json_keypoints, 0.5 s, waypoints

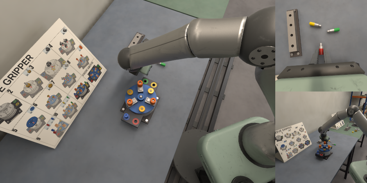R 522 306 50, 30 -36 -88, -76 -65 0, 16. Base. Camera 155 464 686, 37 -14 -92, -34 -94 1
{"arm": {"points": [485.7, 348.5, 156.1, 535.6, 317.3, 50.0, 508.2, 294.2, 49.9]}, "base": [0.0, 0.0, 0.000]}

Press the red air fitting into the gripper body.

{"arm": {"points": [447.5, 368.7, 273.3, 455.1, 336.9, 157.4, 435.3, 339.1, 157.2]}, "base": [0.1, -0.1, 0.000]}
